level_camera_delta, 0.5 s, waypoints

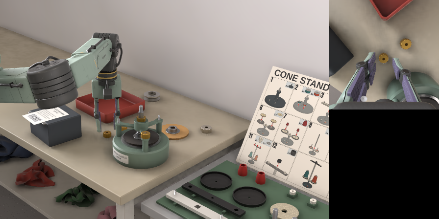R -156 726 1480, 0 100 0, 99 0 14, 37. Base. Camera 1571, 1 42 91, 100 -2 0

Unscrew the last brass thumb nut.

R501402498500593500500 B500500500
